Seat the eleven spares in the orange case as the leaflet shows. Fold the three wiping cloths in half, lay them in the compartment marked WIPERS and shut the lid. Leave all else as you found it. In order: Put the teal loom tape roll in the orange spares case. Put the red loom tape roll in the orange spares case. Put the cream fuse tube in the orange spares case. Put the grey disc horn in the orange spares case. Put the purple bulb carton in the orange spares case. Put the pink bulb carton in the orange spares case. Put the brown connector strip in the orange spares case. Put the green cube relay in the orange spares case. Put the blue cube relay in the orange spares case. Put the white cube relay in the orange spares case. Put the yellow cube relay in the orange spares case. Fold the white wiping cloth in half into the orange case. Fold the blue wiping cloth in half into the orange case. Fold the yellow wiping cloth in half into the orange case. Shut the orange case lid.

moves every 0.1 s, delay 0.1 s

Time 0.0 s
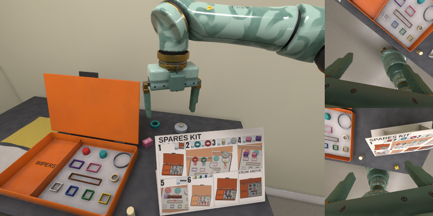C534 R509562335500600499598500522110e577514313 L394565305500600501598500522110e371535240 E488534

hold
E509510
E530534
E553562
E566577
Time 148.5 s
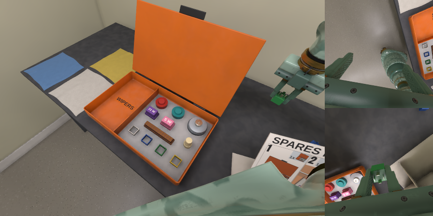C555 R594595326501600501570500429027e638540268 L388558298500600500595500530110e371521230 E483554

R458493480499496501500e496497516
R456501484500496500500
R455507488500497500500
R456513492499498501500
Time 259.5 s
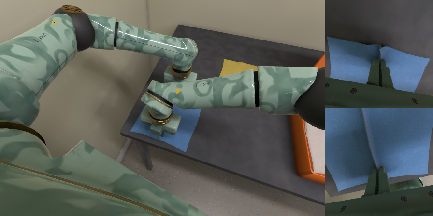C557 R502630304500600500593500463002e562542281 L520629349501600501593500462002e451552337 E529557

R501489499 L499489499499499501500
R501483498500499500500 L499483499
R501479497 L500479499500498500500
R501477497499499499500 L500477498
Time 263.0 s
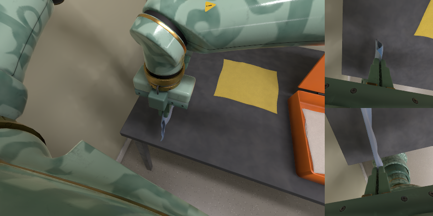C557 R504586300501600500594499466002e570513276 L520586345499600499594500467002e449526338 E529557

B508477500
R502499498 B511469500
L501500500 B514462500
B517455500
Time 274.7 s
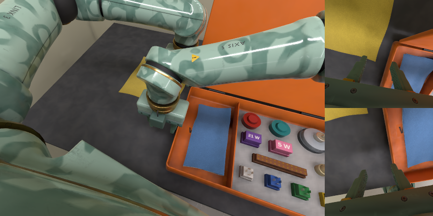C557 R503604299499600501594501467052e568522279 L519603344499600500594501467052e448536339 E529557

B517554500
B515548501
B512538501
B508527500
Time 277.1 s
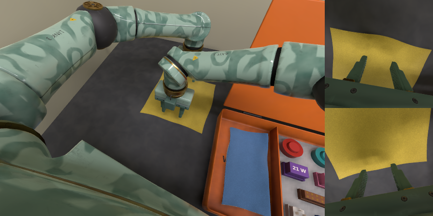C557 R512622322500600500593500463052e564537281 L530621366499600499593500463052e466550336 E529557

R501514502 L501513502
R500509500 L500510500
R500505499
L500501499
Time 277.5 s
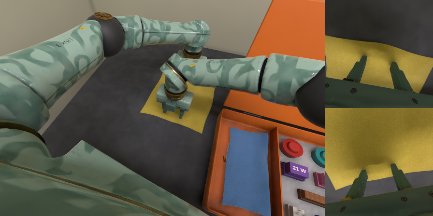C557 R513628324500600500593499463052e562542281 L530627368500600500593500463052e469554334 E529557

R500499500
hold
hold
R500501499 L500500500
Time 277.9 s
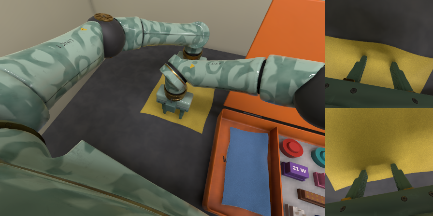C557 R513628324500600500593500463052e562542281 L530628368500600500593500463052e469554334 E529557

R500502499 L500502500
R500502499 L500503499
R500502500 L500502499
R500502500 L500502499
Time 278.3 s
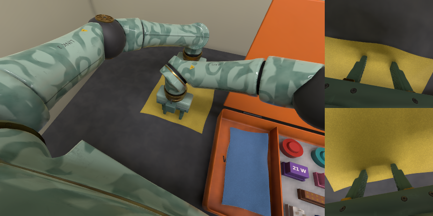C557 R513629324501600500593500463052e562543281 L531629368500600500593500463052e469555334 E529557

R499502499 L500503500
R500502499
R500503500
R500503500
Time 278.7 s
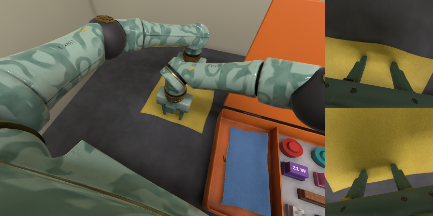C557 R513630324500600500593500463052e562543281 L531629368500600500593500463052e470555334 E529557

R500503500500500500493 L500503499500500500494
hold
L500503500500500500494
hold
R501502500500500500495 L499502500500500500494
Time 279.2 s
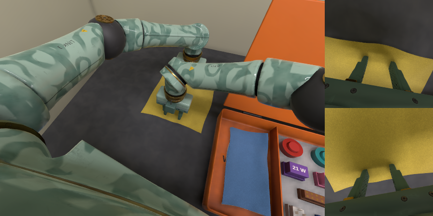C557 R513630324500600500593500463046e562544281 L531629368500600500593500463047e469555334 E529557

hold
R500502500500500500494 L500503500500500500494
hold
R500503500500500500494 L500503499499500500494
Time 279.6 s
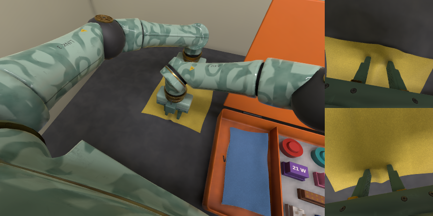C557 R513630324500600500593500463036e562544281 L531629368500600501593500463036e469555334 E529557

hold
R500502500500500500494 L500502499500501500494
hold
R500502500500500500494 L500503500500500500494
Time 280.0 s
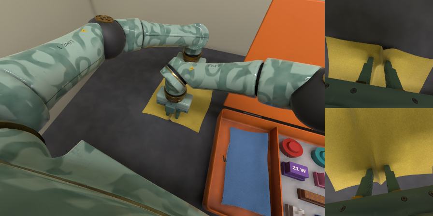C557 R513630324500600500593500463025e562544281 L531629368500600500593500462026e469555334 E529557

hold
R501503500500500500494 L500503499499500500494
hold
R500502500500500500495 L500503500500500500495
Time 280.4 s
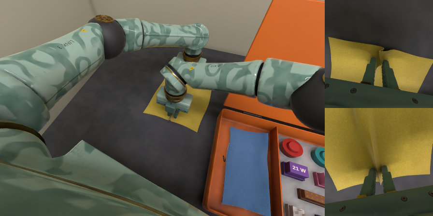C557 R513630324500600500593500463015e562544281 L531629368500600500593500462015e469555334 E529557

hold
R500503500500500500497 L499503500500500500496
hold
R500502500500500500495 L499502500
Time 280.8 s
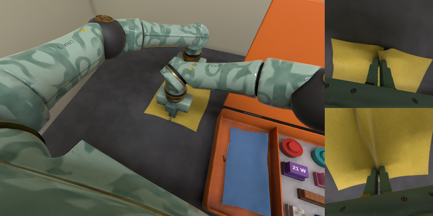C557 R513630324500600500593500462006e562544281 L531629368500600501593500462006e469555334 E529557

hold
L499503500
hold
R500503500
hold
hold
hold
R500502500
hold
hold
R500503500
hold
hold
R500502500
hold
hold
R500503500
hold
hold
hold
R500502500
hold
hold
R500503500
hold
hold
hold
R500502500
hold
hold
R500503500
hold
hold
hold
R500502500 L499504500
hold
L499503500
R500503500
hold
hold
hold
R500502500
hold
hold
R500503500
hold
hold
hold
R500502500
hold
hold
R500503500
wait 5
L499503500499500501497
hold
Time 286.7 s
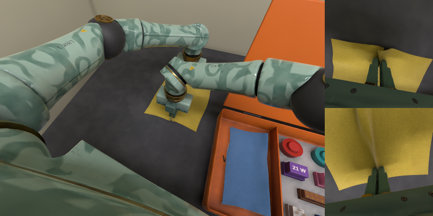C557 R513630324500600500593500462002e562544281 L531629368500600501593500462006e469555334 E529557

L499503500500500500500
hold
L499503500500499500497
hold
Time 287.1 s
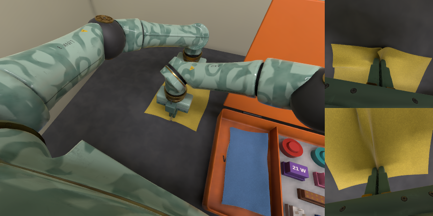C557 R513630324500600500593500462002e562544281 L531629368500600500592500462002e469555334 E529557

hold
R500499499 L499499500
R500494499 L498494499
R500487498 L499487499
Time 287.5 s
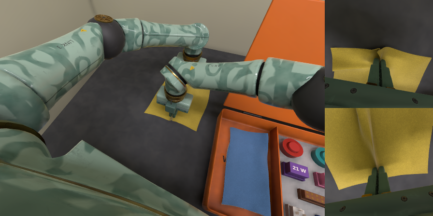C557 R513630323500600500593500462002e562543281 L531628368500600500593500462002e469555334 E529557

R500482497500499500500 L499482499500499500500
R500477497 L499477498
R499473497500499500500 L498473498500499500500
R499472496 L498472498
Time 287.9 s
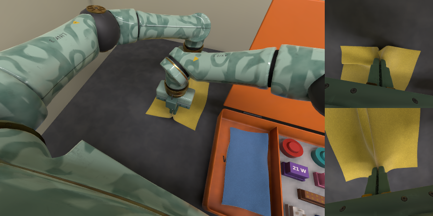C557 R513621323500600500593500464002e564538281 L530620367500600500593500463002e466551335 E529557

R500472495500499500500 L498472497499498500500
R499473494499498500500 L498472496
R498473493 L497473494500499501500
R497474490500499500500 L495474491500499501500
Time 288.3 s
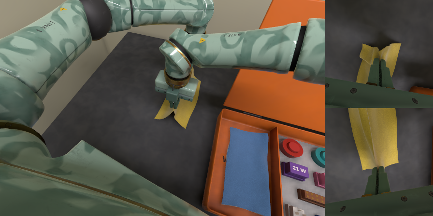C557 R513609321500600500594500466002e567529280 L529608366500600499594500465002e463544337 E529557

R496475486500499500500 L495475488500499500500
R495477483 L494476485500499500500
R493479482 L493478483
R493481480 L493481481
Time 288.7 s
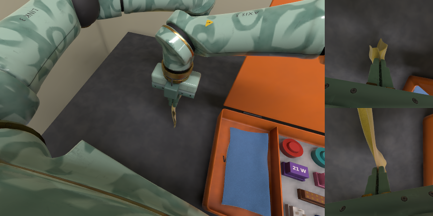C557 R511598315500600501594500466002e569520278 L527597360500600500594500467002e458537338 E529557

R492483478 L493483479
R492485477 L492484478
R492486476 L492485478
R492488479 L493487481
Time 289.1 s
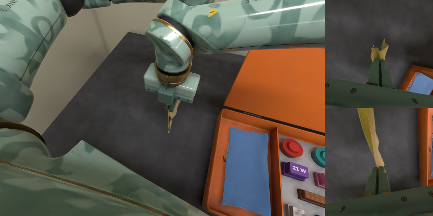C557 R508590306500600501594500466002e570514276 L523590351500600500594500467002e453532338 E529557

R494490483 L494490484
R495492487 L496493488
R497495490 L498494492
L499496496
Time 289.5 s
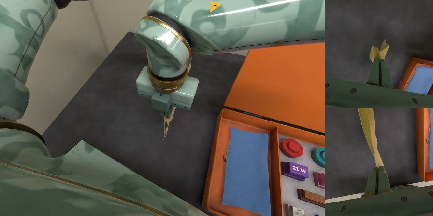C557 R506586299500600501594500466002e571510275 L521586344500600499594500467002e449528338 E529557

R499499498
hold
hold
hold
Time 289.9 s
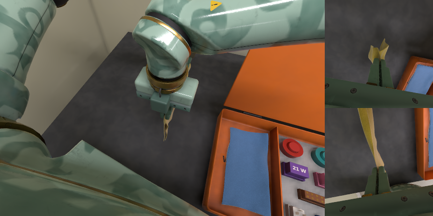C557 R505586298500600500594500466002e571510275 L521585343499600499594500467002e449527338 E529557

hold
L500500501
hold
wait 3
B500499500
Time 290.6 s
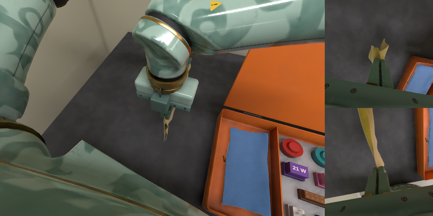C557 R505586298500600501594500466002e571510275 L521585343499600499594500467002e449527338 E529557

B498493500
B495483500
B492472500
B490463500
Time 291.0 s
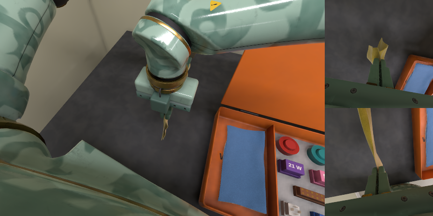C557 R505586298501600500594500466002e570510275 L521585343500600499594500467002e448527338 E529557

B488457500
B486452500
B485450500
B486450500
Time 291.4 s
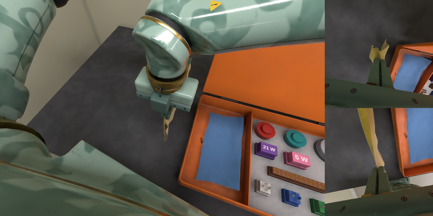C557 R505586298500600500594500466002e569510277 L521585343499600499594500467002e447527340 E529557

B487452500
B488457500
B490464500
B492473500
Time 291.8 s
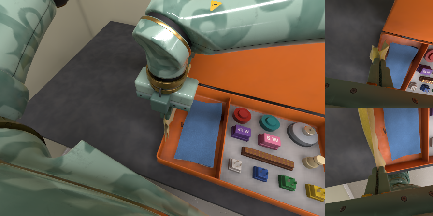C557 R505586298500600501594500466002e569510277 L521585343499600499594501467002e447527339 E529557

B495483500
hold
hold
hold
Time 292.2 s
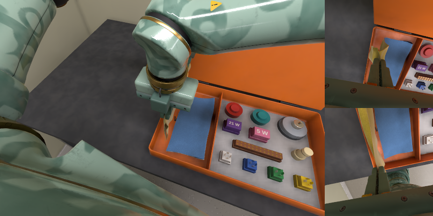C557 R505586298500600501594500466002e570510275 L521585343499600499594500467002e449527338 E529557

hold
hold
hold
hold
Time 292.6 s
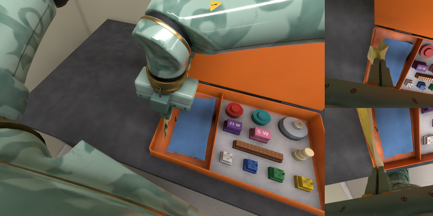C557 R505586298500600501594500466002e570510275 L521585343499600499594500467002e449527338 E529557

R500500500500500500500 L500500500500500500500
L500499499
hold
hold
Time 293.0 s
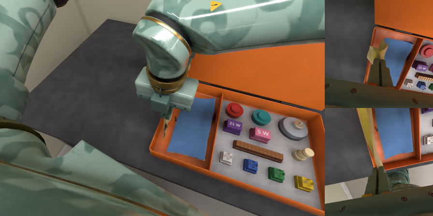C557 R505586298500600501594500466002e571510275 L521585343499600499594500467002e449527338 E529557

hold
hold
hold
R499499499
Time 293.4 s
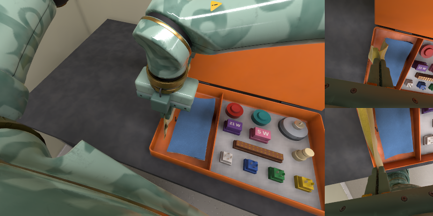C557 R505586298500600501594500466002e571510275 L521585343499600499594500467002e449527338 E529557

hold
hold
hold
hold
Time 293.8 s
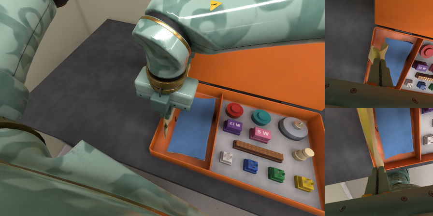C557 R505586298500600501594500466002e571510275 L521585343499600499594500467002e449527338 E529557

hold
hold
hold
hold
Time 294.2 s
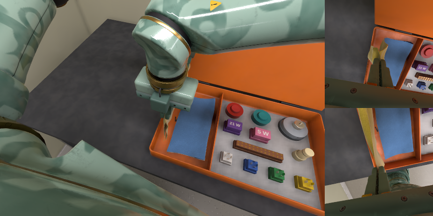C557 R505586298500600501594500466002e571510275 L521585343499600499594500467002e449527338 E529557

hold
hold
hold
hold
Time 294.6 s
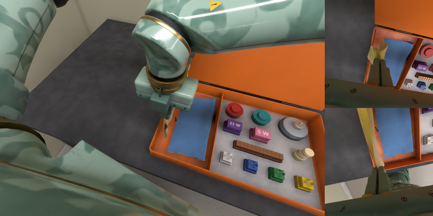C557 R505586298500600501594500466002e571510275 L521585343499600499594500467002e449527338 E529557

hold
hold
R500503499 L500503500
R500508499 L500507500
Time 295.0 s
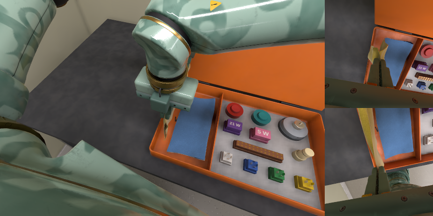C557 R505586298500600501594500466002e571510275 L521585343499600499594500467002e449527338 E529557

R500512499 L500512500
R499515499 L500515500
R499516499 L500516500501500499500
R499516499 L500516499
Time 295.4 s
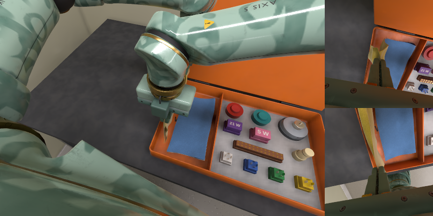C557 R505592298500600501594500466002e570513276 L521591343499600499594500467002e449530338 E529557

R500516499499500500500 L500516499
R502516499 L501516499
R506514497500500502500 L506513498501500501500
R510511495501500504500 L510511496502500503500
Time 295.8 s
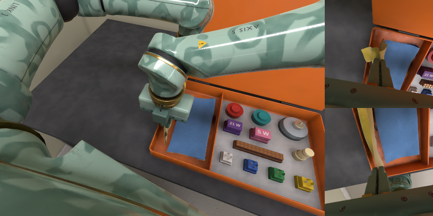C557 R506599298500600500594500466002e570517277 L522599343500600500594500467002e449534338 E529557

R513509494502500504500 L513509495502500504500
R513509494502500504500 L513509495502500504500
R512509495501500504500 L512509496502500503500
R512510495501500504500 L512510496502500503500
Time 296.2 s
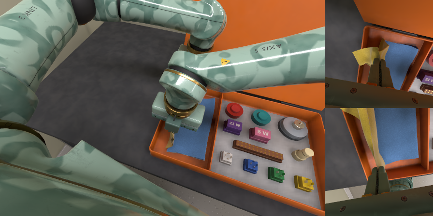C557 R511604296494600503594507466002e578520276 L527603341494600502594507467002e458536338 E529557

R512511495501499503500 L512511496501500503500
R511511495501500503500 L512511495501500503500
R510511495501500503500 L511511496502500503500
R511511495501500503500 L511511496502500503500
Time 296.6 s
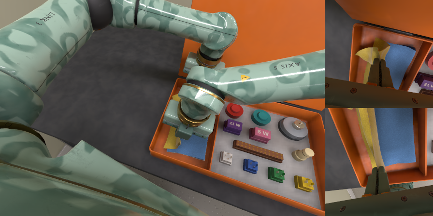C557 R516609294489599504594512467002e585524274 L532608339489599503594512467002e466538337 E529557

R511511495501500504500 L511511495502500503500
R511511496501500504500 L511511496502500503500
R511511495501500503500 L511511496501500503500
R511511495501500503500 L511511496501500503500
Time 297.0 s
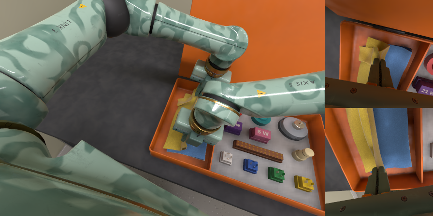C557 R521614293483598506593518467002e592528272 L537613337484598506593517467002e475541334 E529557

R511511495501500503500 L511511495502500503500
R511511495501500503500 L511510495502500503500
R511511495501500503500 L511510496502500502500
R512510495501500503500 L511510496502500502500
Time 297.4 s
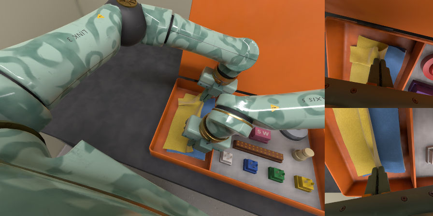C557 R526619290479597507592522467002e599532268 L542618335479597507592522468002e483544331 E529557

R513507495501500503500 L513508495501500503500
R513505494 L514505495501500503500
R511504495501500502500 L512503495
R508502496 L508502497501501501500
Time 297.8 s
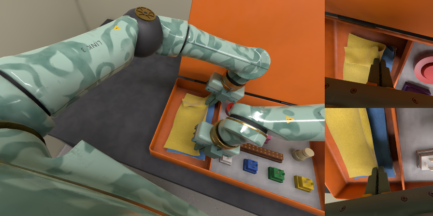C557 R532622289475596509591526468002e605534264 L548622333475596508591527468002e492547325 E529557

R504500498
L501499499501500500500
L500499500
hold
